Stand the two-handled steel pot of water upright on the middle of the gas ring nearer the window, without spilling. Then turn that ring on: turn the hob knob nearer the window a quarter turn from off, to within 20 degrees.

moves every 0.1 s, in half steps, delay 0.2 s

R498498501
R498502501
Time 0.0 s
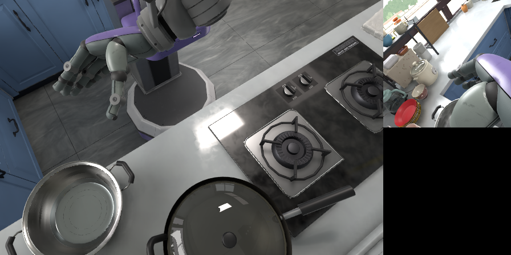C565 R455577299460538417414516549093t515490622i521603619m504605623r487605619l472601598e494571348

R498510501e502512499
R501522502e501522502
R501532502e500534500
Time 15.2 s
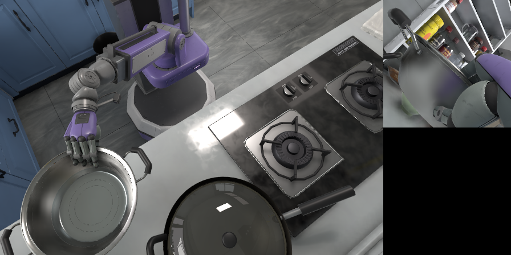C565 R433651298506566425519426435005t517536622i521566622m505547620r488554618l473568608e431649373

R605440507
R608450511492500500500
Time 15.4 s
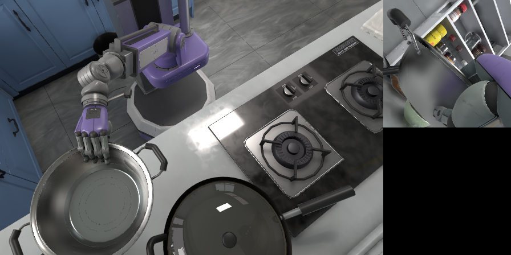C565 R441646298505567426520427435005t517536622i521566622m505547620r488554618l474568608e436645372

R613458513m500498499l501497500
R614470515
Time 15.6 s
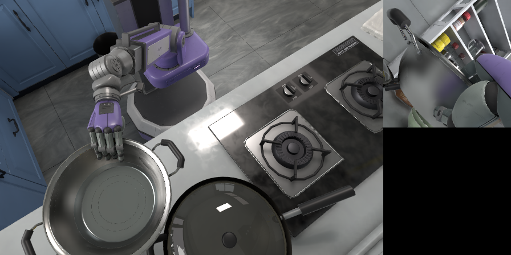C565 R451640298505567426520427435005t516536622i521566622m504548619r488554618l474569608e444641372

R616480516
R615486519t501538477m501498500l501498500
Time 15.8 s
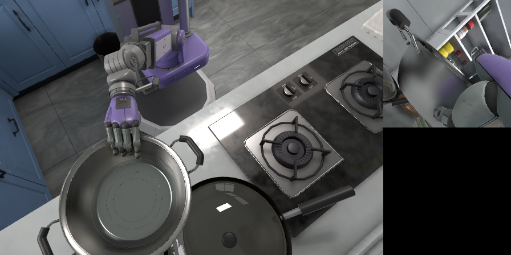C565 R462636299504567426520427435006t516536622i521566622m504548619r488554618l474569608e453637373

R615490521
R614494523t500537478
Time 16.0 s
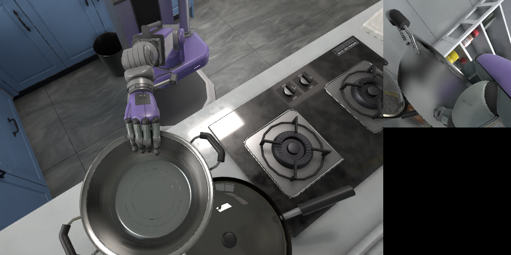C565 R477635300504567426520427435006t516536622i521566622m504548619r488554618l474570608e467636375

R617496525
R613498528
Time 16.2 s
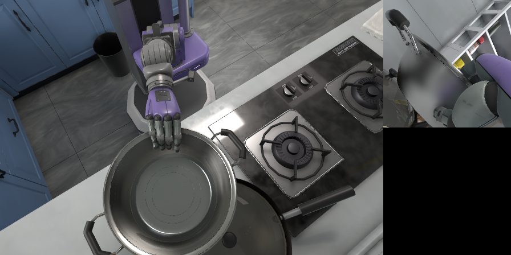C565 R486634302504567426520427435006t516536622i521566622m505548620r488554618l474571608e472636376

R612500530
R609502535
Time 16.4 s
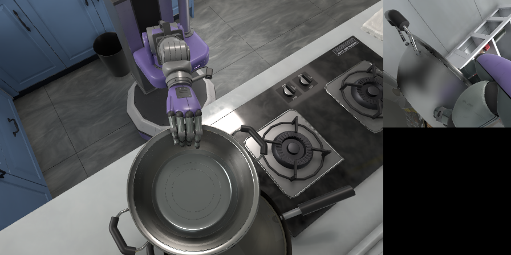C565 R498634304504567426520427435006t516536622i521566622m505548620r488554618l474571608e481636377

R609506540
R606508545
